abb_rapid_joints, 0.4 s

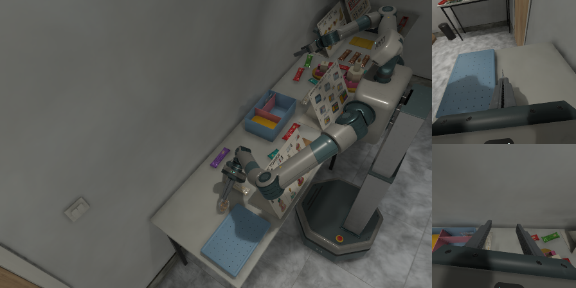R joints 106 73 -111 134 -140 68 81, 617 -396 385, 76 -11 -64, -14 -99 -1, 70. L joints 55 65 -85 101 -146 99 133, 504 637 129, 1 74 -67, 100 -2 0, 3. Torso joints 808. Base. Camera -77 1241 1560, 45 -47 -76, -80 -60 -10
T_ROB_R: MoveAbsJ [106.4,73.3,-111.0,133.8,-140.2,68.3,81.4], vmax, fine, tool0;
T_ROB_R: g_MoveTo 70.2;
T_ROB_L: MoveAbsJ [55.3,65.4,-85.0,101.3,-146.3,99.3,133.1], vmax, fine, tool0;
T_ROB_L: g_MoveTo 2.9;
Set_torso [807.7];
Set_base [0.0,0.0,0.0];

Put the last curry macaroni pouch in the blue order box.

T_ROB_L: MoveAbsJ [65.4,71.7,-83.0,117.0,-145.3,104.9,120.2], vmax, fine, tool0;
T_ROB_L: g_MoveTo 0.3;
Set_base [0.0,0.1,0.0];
